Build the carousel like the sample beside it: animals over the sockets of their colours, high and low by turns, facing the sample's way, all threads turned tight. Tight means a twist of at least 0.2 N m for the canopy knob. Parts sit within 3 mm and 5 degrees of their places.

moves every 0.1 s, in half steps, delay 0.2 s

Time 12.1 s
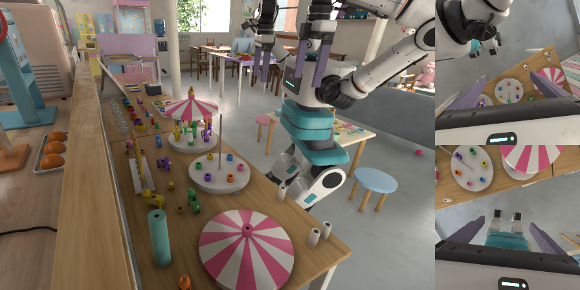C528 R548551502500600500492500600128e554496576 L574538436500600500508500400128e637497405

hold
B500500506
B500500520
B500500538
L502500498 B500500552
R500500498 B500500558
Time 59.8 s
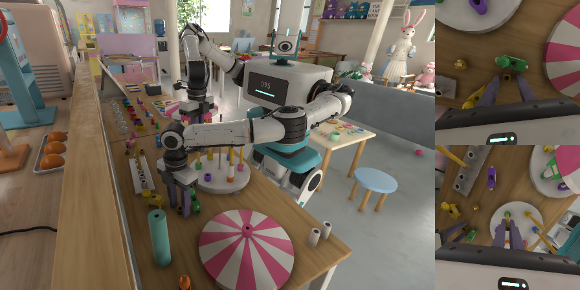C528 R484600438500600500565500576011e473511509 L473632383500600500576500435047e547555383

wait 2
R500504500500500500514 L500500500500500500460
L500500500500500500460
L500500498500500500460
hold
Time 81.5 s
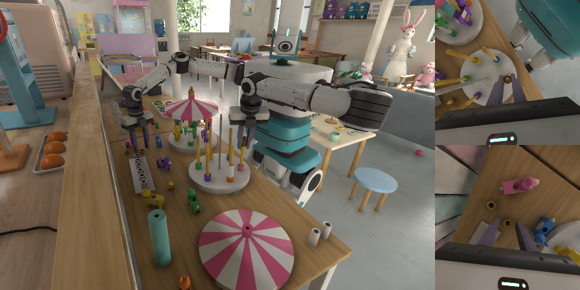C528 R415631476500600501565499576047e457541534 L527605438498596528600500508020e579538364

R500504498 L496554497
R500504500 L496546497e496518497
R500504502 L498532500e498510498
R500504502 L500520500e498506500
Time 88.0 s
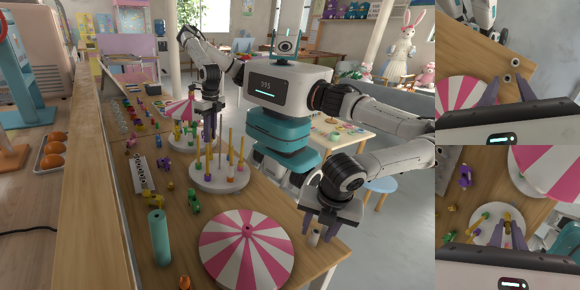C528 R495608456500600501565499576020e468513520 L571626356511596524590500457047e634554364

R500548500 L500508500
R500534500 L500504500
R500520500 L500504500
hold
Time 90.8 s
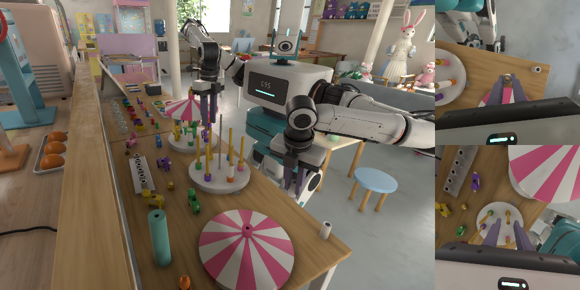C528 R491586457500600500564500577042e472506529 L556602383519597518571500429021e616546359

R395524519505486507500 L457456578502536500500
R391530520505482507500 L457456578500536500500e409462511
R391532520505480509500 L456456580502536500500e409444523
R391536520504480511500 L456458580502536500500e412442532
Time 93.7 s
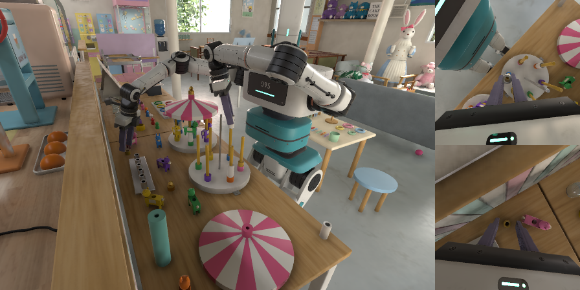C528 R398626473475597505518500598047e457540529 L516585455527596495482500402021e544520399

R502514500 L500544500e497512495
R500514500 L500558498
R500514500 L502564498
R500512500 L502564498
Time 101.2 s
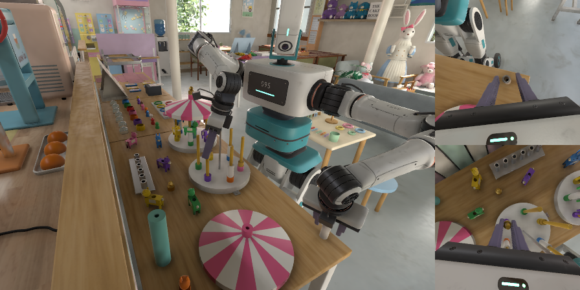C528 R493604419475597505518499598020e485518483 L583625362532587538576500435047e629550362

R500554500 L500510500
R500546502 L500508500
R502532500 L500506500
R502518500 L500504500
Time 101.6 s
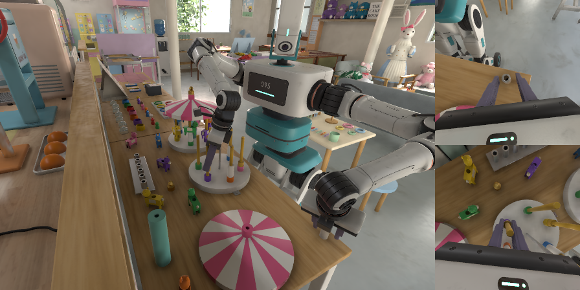C528 R493617420475597505518499598020e484524481 L583628362532587538576500435047e629551362

R500508500
hold
R500504500500500500500
hold
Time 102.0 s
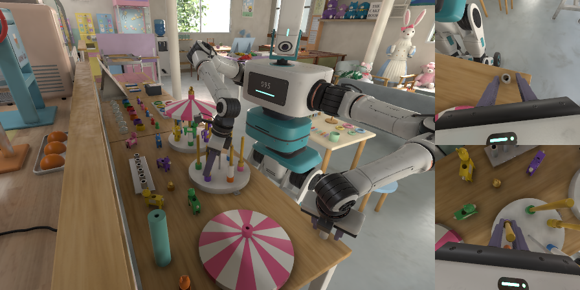C528 R493620420474597505518500598020e484525480 L583629362532587538576500435047e629551362

hold
R500504500500500500516 L500500500500500500460
L500500500500500500460
L500500500500500500460
hold
L500500500500500500460
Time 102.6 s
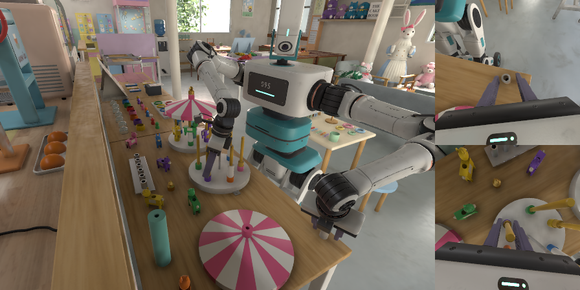C528 R493621420474597505518500598036e484525480 L583629362532587538576500435042e629551362

L500500500500500500479
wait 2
R500494500 L498494500
R500484500 L498482500
R500466500 L491464507
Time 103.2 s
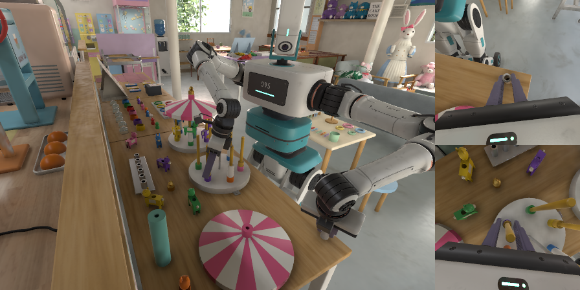C528 R493621420474597505518500598036e484525480 L583629362532587538576500435021e629551362

R498444500 L477450518
R498422500 L458442534
R500404500 L437438548500498498500
R500400500e513454520 L425436558500494498500e447470489
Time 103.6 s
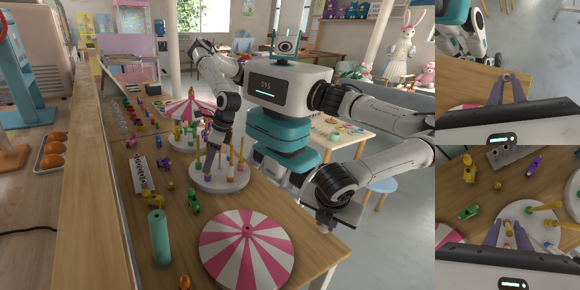C528 R493611420474597505518500598036e485520483 L579620365532587538576500435021e627549362

R500406500e515458517 L418438563502492500500e441466490
R498422502e512470516 L416442567502492502500e438468494
R491442505500502498500e503480517 L416446567502492500500e432470497
R478460512501504496513 L414446567502492500500e427470500
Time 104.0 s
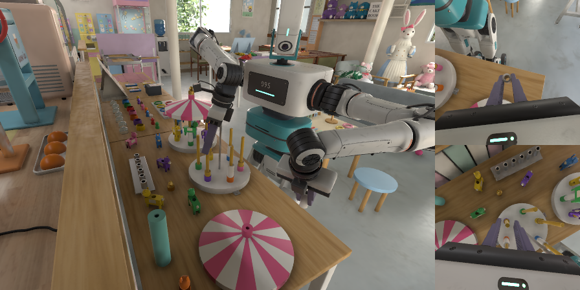C528 R493590420474597505518500598036e487511487 L563606378531587539579499438021e614542360

R463472518499504494500 L412448566502490500500e424468506
R451486528496508487500 L412450568500490502500e423466511
R439496534495514479500 L412452568500492502500e418468517
R431506539494518473500 L412452568502492500500e421470521
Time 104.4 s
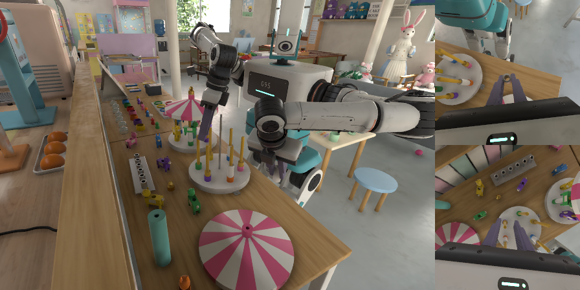C528 R487582423478598504521500598036e483510494 L544595392529587541582499443021e597535361

R428512541491520470500 L412454568502490500500
R429516539489520472500 L412454568500490502500
R431520537489520472500 L411456570500492502500
R431526535489520472500 L409460570500492502500e417476549
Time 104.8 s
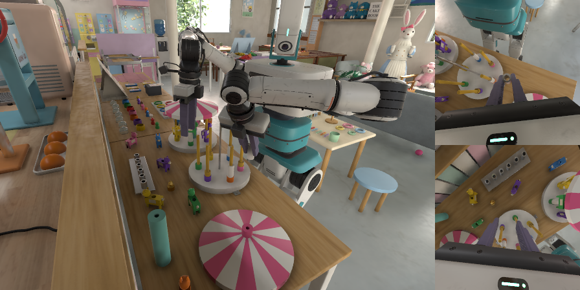C528 R472584431499600500534500594049e470516508 L524584407526587543586499449021e579529367

R431532535488520474500 L407466570500492500500e417478557
R436538532486520475500 L407472570500492500500e416484565
R445548527486520475500 L409480572502494502500e419494570
R454556523488518478500 L416492565502494502500e428502569
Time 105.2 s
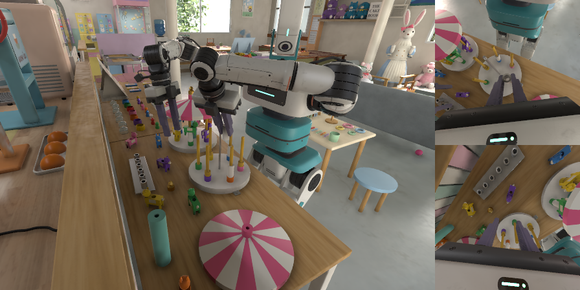C528 R457590439519598489548500588049e461527520 L504576422524587544589499454021e559524380

R465560516488514484500 L430508553
R478558509491508490500 L449524538
R489550504497504495500 L468536523
R496536501 L482536511
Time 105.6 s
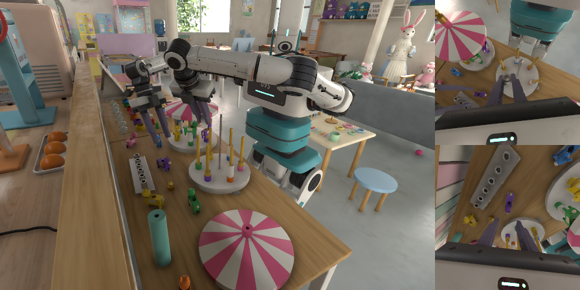C528 R448602443532592477558500581049e457538527 L488575436522586545590500456021e545526393

R498522500 L493526503
R500512500500500500500 L498516502
hold
hold
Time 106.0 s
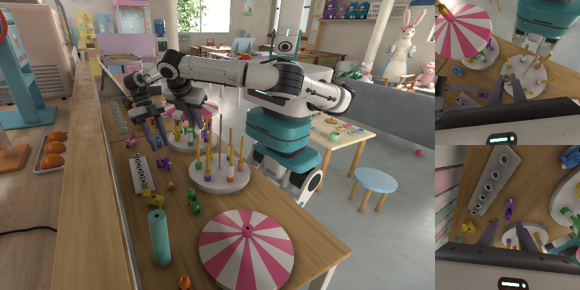C528 R447609443533591476559500581049e457541527 L484582438522587545590500457021e543529394

hold
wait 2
R500504500 L502506500
R500508500 L502514502
R502516502 L500518502
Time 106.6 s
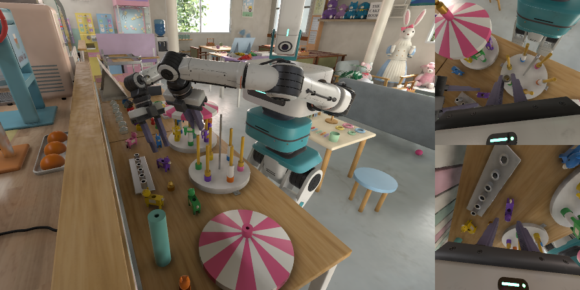C528 R447609444533591476559500581049e457541527 L484582438522587545590500457021e543530394

R502522502 L500518502
R502528500 L500524500
R502532500e500504500 L500534500
R502534500e499508496 L500548500
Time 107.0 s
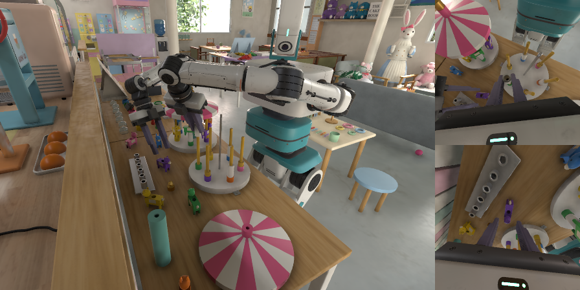C528 R447613444533591476559500581049e456543528 L484586439522587545590500457021e543532393

R500532498 L500558498
R500532500 L498562498
R500532500 L498564500
R500530502 L500564500
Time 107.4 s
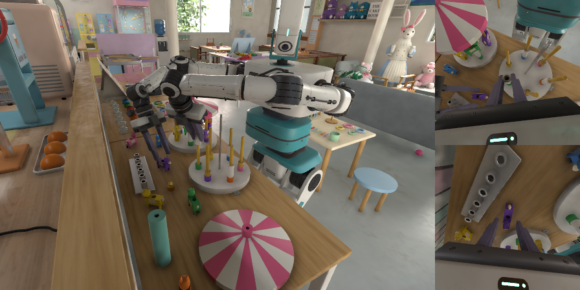C528 R448620444533591476559500581049e456545527 L484597439522586545590500457021e543537391

R500524500 L500562500e501520496
R500520500 L500556500e498516500
R500516500 L500546502e498520500
R500510500 L500532500
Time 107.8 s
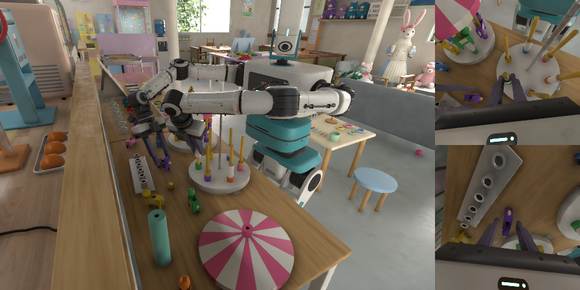C528 R448626444533591476559500581049e456548526 L484611438522587545590500457021e542543391

R500506500 L498518500
L500508500
hold
hold
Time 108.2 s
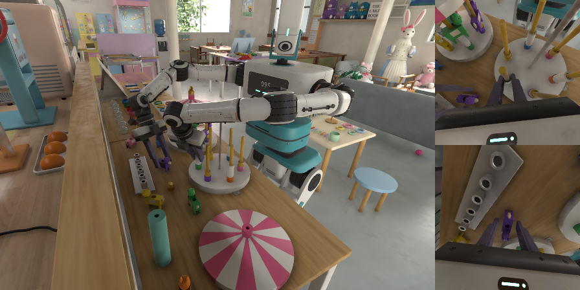C528 R448628444533591476559500581049e456549526 L484617439522587545590500457021e542545391

hold
R500500500500500500460 L500500500500498500515
R500500500500500500460
R500500500500500500460 L500500500500500500500
hold
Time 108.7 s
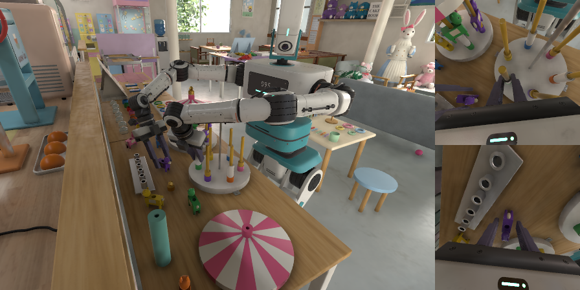C528 R448628444533591476559500581049e456549526 L484617439521587545590500457021e542545390

R498500500500500500467
L500500500
L500494500
L500482500
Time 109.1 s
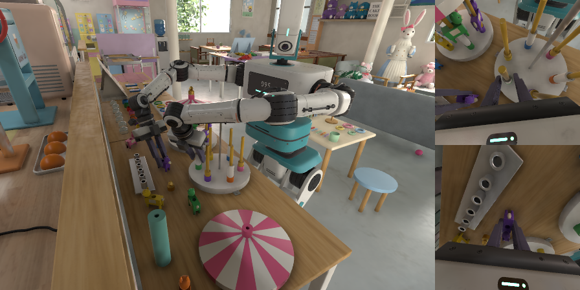C528 R447628444533591476559500581024e456549526 L484617439521587545590500457036e542545390

L500456500
L500430500
L500406500
L500392500
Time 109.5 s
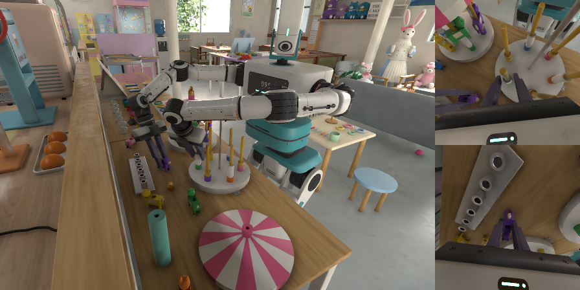C528 R447628444533591476559500581024e456549526 L484610439521587545590500457036e543541390

R502492500 L500398498
R502480500 L501418496
R502458498 L501440484500496500513e507468505
R509434495 L502460466500490500500
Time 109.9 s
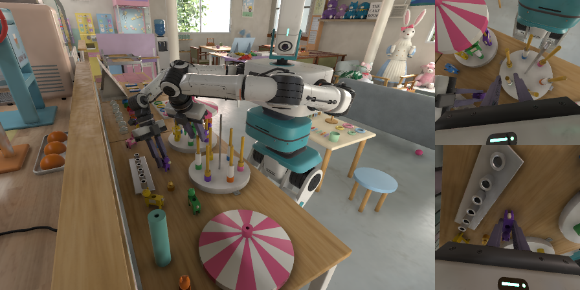C528 R448627444533591476559500581024e456548526 L484589438521587545590500457036e544532392

R522414488500498500500 L501478443498480500500
R538404478 L500492425496470499500
R556404469500496500500e511448486 L498504413496462501500
R569410463500496500500e513448480 L497514408496456501500
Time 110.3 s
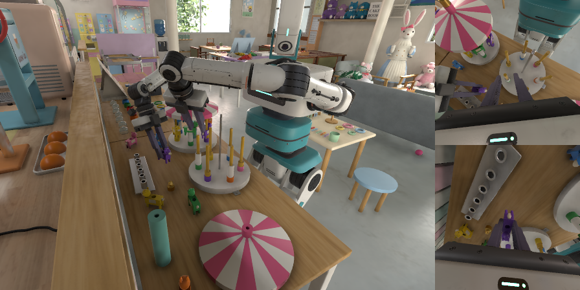C528 R451612442533591476558500581024e457540527 L484581429516587546595500467049e549528387

R578420458500496498500e515454472 L497522406494454501500
R583428455500496498500 L497530408494452501500
R587434452500496498500 L498538413494452499500
R589440450500496500500 L498550416494454499500
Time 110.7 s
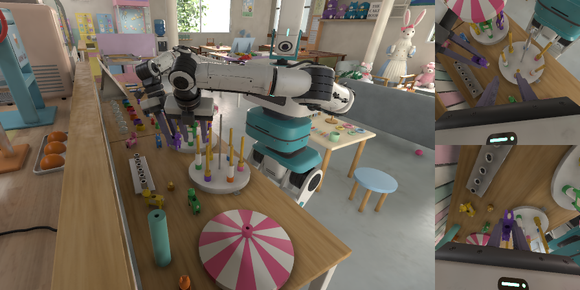C528 R466593434533592477556500583024e460529521 L484584409500589545600500500049e560528377

R587450452500496500500 L498558429496458499500
R578464456 L497568443496462499500e528514478
R562484466498498498500 L498568461496472499500
R545502475 L499560480496484499500
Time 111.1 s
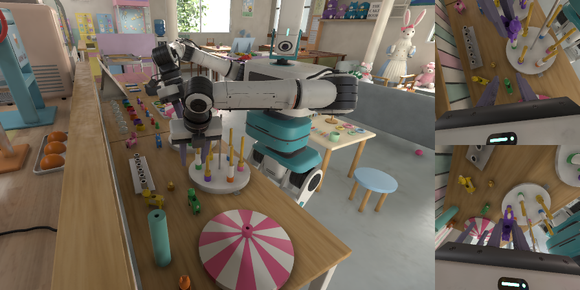C528 R485581423534592479554499584024e465523511 L483596393486590540594500533049e568532370

R527514484 L500548490498492500500
R513518492e503498494 L499532496500496500500
R504514499e502496498 L498516498
hold
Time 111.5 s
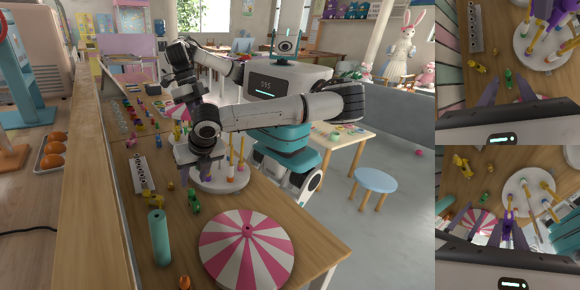C528 R494582419535591479553499585024e467523508 L483608388482591537590500544049e570536369

hold
hold
hold
hold
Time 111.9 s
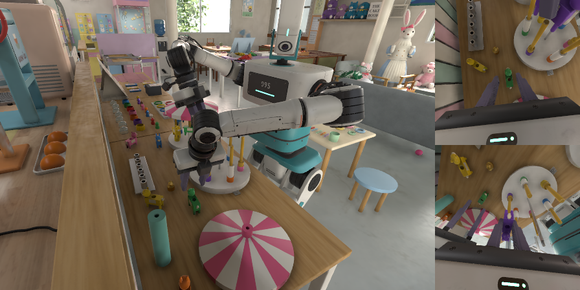C528 R494583419535591479553500585024e467522508 L483609388482591537590500544049e570536369

R500510500 L500504500
R502518500 L500508500
R502524500 L502516500
R502522500 L502522500500502500500
R500520500 L500528498
R500520500 L498530498
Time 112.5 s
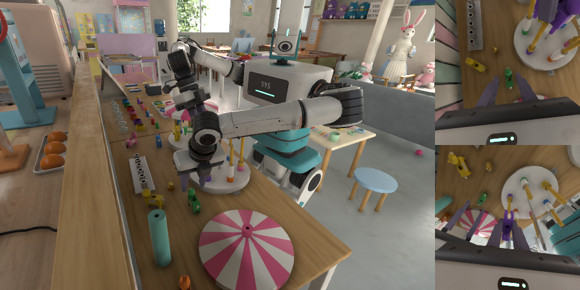C528 R495587419535591479553500585024e466524508 L483612388482591537590500544049e569537368

R500530500 L500532500
R500542500 L500532500
R500554500 L500534500
R500562500 L500532500
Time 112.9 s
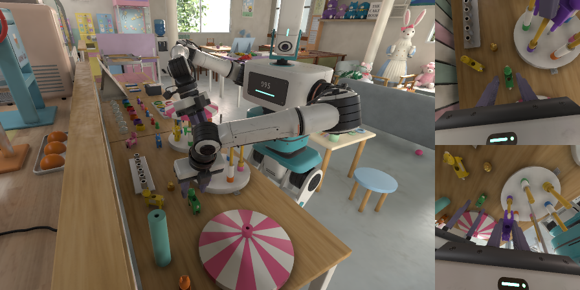C528 R495593419535591479553500585024e465527508 L483618388482591537590500543049e568541368

R500564500 L502530500
R500564500 L500526500
R502560500 L500520500
R502550500 L500514500
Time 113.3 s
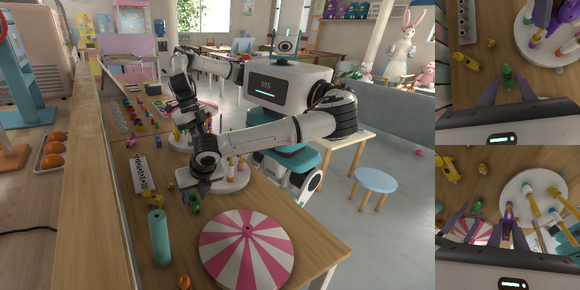C528 R495606419535591479553499585024e463534507 L483625388482591537590500543049e568544368

R500534500e498510498 L500508500
R500520500e501502496 L500506500
R500508500
hold
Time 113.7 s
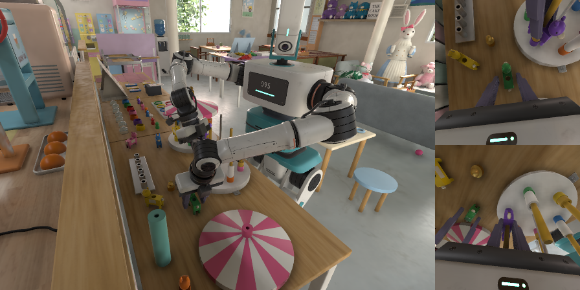C528 R495616419535591478553500585024e462537506 L483628388482591537590500543049e567545368

hold
hold
R500504500500500500514 L500500500500500500460
L500500500500500500460
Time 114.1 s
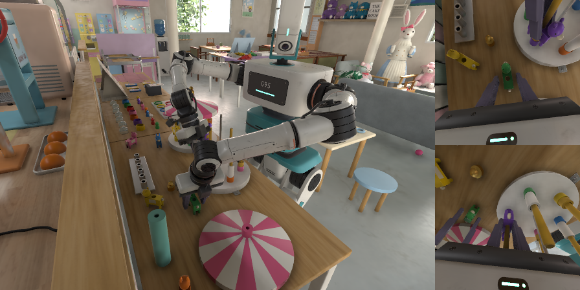C528 R495616419535591478553500585024e462537506 L483628388482591537590500543049e567546368

L500500500500500500460
hold
L498500498500500500460
L500500500500500500475
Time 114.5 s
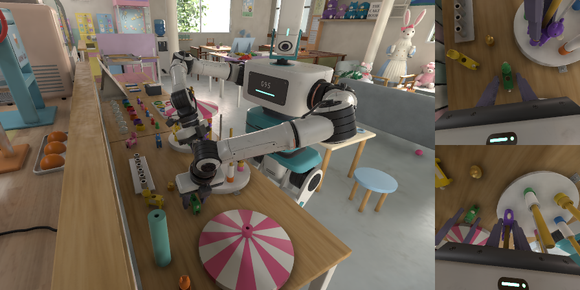C528 R495617419535591479553500585038e462537506 L483628388482591537590500543035e568546368

L500500502
R500488500 L500492500
R500474500 L500482500
R500450500 L500464500500496500500e506474501
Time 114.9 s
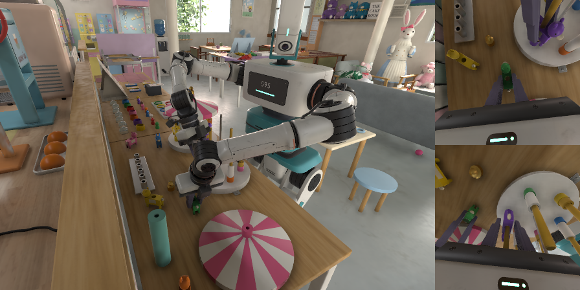C528 R495616419535591479553500585038e462537506 L483628388482591537590500543024e568545368

R500426502 L500450502500490500500
R500404500 L497440504500478500500
R500396500 L497438506500466500500
R498410502e513456506 L497440508500454500500
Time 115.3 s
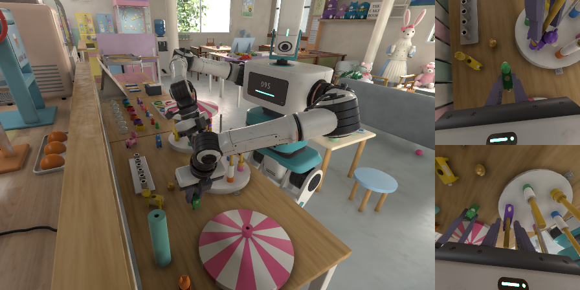C528 R495604419535591478553500585038e464530508 L483619388480591536587500548024e570539368

R495432503 L496446510500450498500
R495462503 L497466508502464498500e520476499
R498488502 L497488504e510516491
L500500500500498500500e509538485
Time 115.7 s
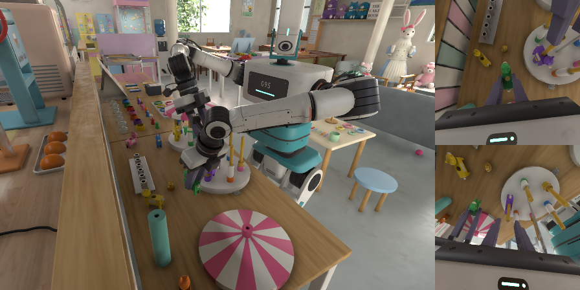C528 R494586419535591478553500585038e466523509 L482607390470591527567500574024e576529368

Le507544485
Le506544487
Le502542490
Le499546492
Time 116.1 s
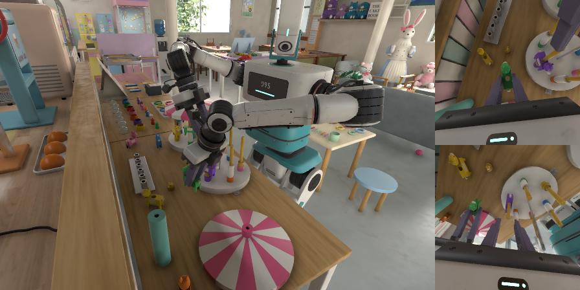C528 R494585419535591478553500585038e466524509 L482607390469591526565500576024e578538365

R493496505500502502511 L498492502500490500500e505538493
R475488518500504502500 L497474508500468500500e509510495
R452484535502508502500 L498460514500450500500
R431490551504516503500 L497454520500444500500
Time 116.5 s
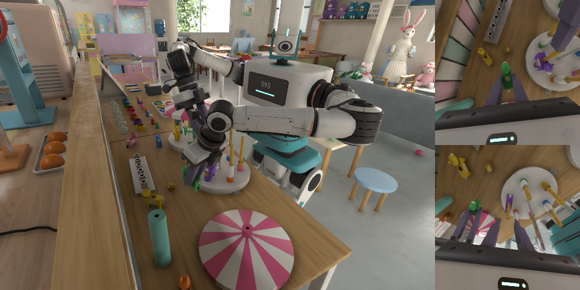C528 R493585420534591478554500584040e465523511 L482605390468591525560500580024e579545363

R419500559505524505500 L496458522500442500500
R414506563507532507500 L496460526500442500500
R415508561509536510500e498488560 L497462528500442500500
R415512559509538510500e501486553 L499466528502442500500
